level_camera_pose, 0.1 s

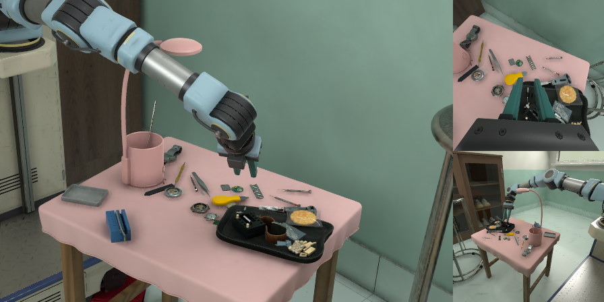R 69 716 1319, 15 78 60, 97 0 -25, 24. Camera 825, 2 45 89, 100 -4 0
R517679580515578560597500475024

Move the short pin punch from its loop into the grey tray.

R518683580515578560597500476021
